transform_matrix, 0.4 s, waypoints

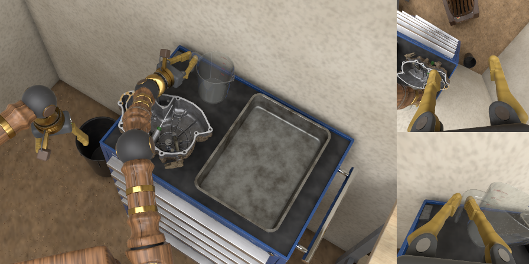R 732 -472 113, 60 -77 -23, -79 -62 2, 9. L 423 -73 281, 0 1 -100, 0 100 1, 100. Camera -148 -283 1377, 43 -11 -89, -21 -98 2
right matrix: 0.158 -0.787 0.597 0.732 -0.169 -0.617 -0.768 -0.472 0.973 0.021 -0.231 0.113; gripper: 0.009
left matrix: -1.000 0.000 0.000 0.423 0.000 1.000 0.006 -0.073 0.000 0.006 -1.000 0.281; gripper: 0.100

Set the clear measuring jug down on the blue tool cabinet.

right matrix: 0.161 -0.786 0.597 0.733 -0.166 -0.617 -0.769 -0.471 0.973 0.024 -0.230 0.105; gripper: 0.032
left matrix: -1.000 -0.001 0.001 0.423 -0.001 1.000 0.006 -0.073 -0.001 0.006 -1.000 0.280
